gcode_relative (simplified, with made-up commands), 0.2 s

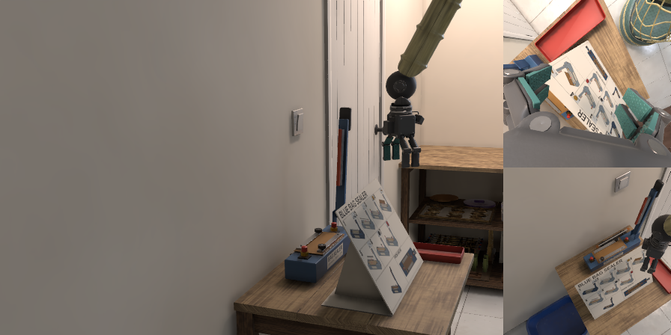R 508 -554 332, -1 0 -100, 6 100 0, 112. Base. Camera 1432 1053 691, -27 -94 -19, -96 28 -3

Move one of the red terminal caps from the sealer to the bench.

G91 G1 X27.6 Y-1.5 Z-2.9 A0.1 B-0.1 C-3.6 S111.9
